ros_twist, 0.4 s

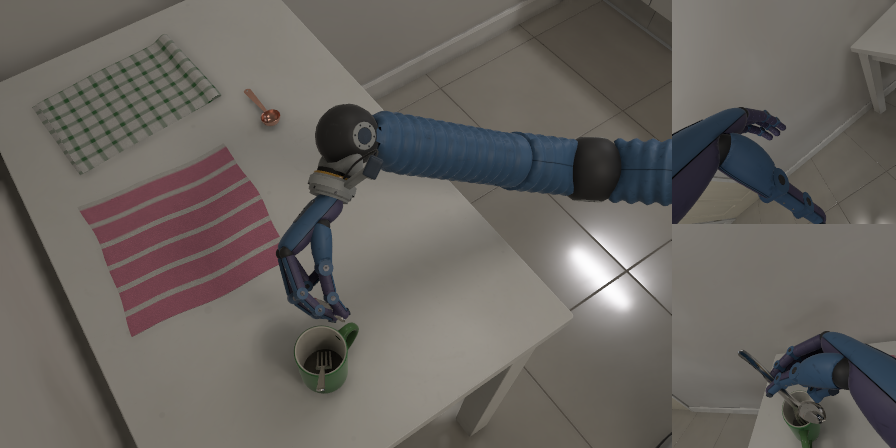R 840 -626 222, 16 84 -52, 98 -20 -1, 0, tips 15 32 144, 24 47 142, 7 44 142, -9 35 58. L 712 -30 303, 0 0 -100, -100 0 0, 116, tips 15 27 139, 23 -111 142, 6 -111 142, -10 -112 137. Camera 991 -325 994, -25 -46 -85, -84 54 -5

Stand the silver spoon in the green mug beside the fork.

right_twist: {linear: {x: 0.064, y: 0.045, z: -0.019}, angular: {x: 0.32, y: -0.05, z: 0.18}}
right_gripper: {position: 0.000}
right_thumb: {thumb_x: 0.000, thumb_y: 0.000, thumb_z: 0.000}
right_index: {index_x: 0.000, index_y: 0.000, index_z: 0.000}
right_middle: {middle_x: 0.000, middle_y: 0.000, middle_z: 0.000}
right_ring: {ring_x: 0.000, ring_y: 0.000, ring_z: 0.000}
left_twist: {linear: {x: 0.000, y: 0.000, z: 0.000}, angular: {x: 0.00, y: 0.00, z: 0.00}}
left_gripper: {position: 0.116}
left_thumb: {thumb_x: 0.000, thumb_y: 0.000, thumb_z: 0.000}
left_index: {index_x: 0.000, index_y: 0.000, index_z: 0.000}
left_middle: {middle_x: 0.000, middle_y: 0.000, middle_z: 0.000}
left_ring: {ring_x: 0.000, ring_y: 0.000, ring_z: 0.000}
